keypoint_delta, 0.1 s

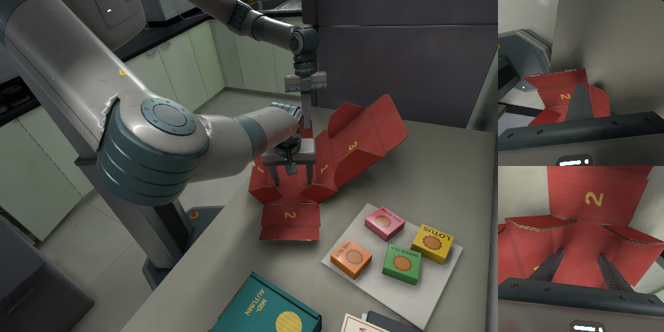R 27 568 573, 4 96 26, -99 0 14, 80. L 105 536 802, -5 96 -26, 99 1 -13, 0. Base. Camera 585, -12 65 76, 98 18 0

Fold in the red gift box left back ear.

R496517498500501498500501498 L575515508487494482487492482 B500500500
